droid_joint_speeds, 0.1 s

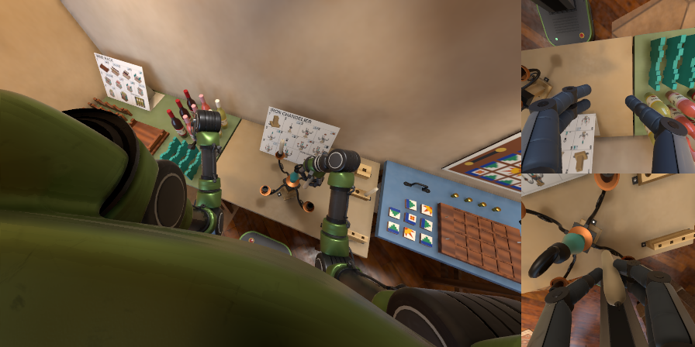R joints -17 2 119 32 -100 129, 441 -60 1125, -1 -7 -100, -19 -98 7, 12, tips 0 -14 145, 12 16 147, -12 15 146. L joints 21 -1 126 -32 -100 -136, 404 403 1146, -1 -3 -100, 20 98 -4, 48, tips 0 33 146, 12 -32 147, -12 -32 146. Torso joints 844. Base. Camera 89 24 1828, 39 16 -91, 38 -92 0

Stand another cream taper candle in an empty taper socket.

[-0.64, 0.09, -0.02, -0.04, -0.02, 0.12, 1.00, 0.000, 0.000, 0.000, 0.000, 0.000, 0.000, 0.000, 0.000, 0.000, 0.00, 0.00, 0.00, 0.00, 0.00, 0.00, 0.61, 0.000, 0.000, 0.000, 0.000, 0.000, 0.000, 0.000, 0.000, 0.000, 0.000, 0.000, 0.000, 0.00]
